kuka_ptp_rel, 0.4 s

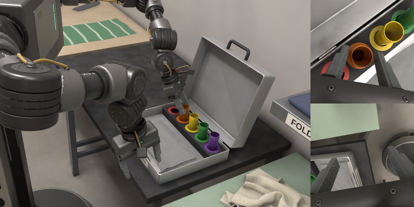R joints 113 59 -122 123 -63 -3 30, 467 -358 193, 19 11 -97, -84 -50 -22, 85. L joints 87 17 -111 95 -51 -30 -36, 607 83 94, 48 -15 -86, -31 -95 0, 46. Torso joints 800. Base. Camera 486 -1074 863, 1 84 -55, 100 3 6

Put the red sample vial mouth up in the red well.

R: PTP_REL {A1 0.11, A2 -0.17, A3 0.07, A4 -0.17, A5 -0.11, A6 0.25, A7 0.04}
L: PTP_REL {A1 5.25, A2 11.52, A3 -1.00, A4 14.50, A5 -2.46, A6 -0.49, A7 2.95}
SET_torso({t1 -1.5})
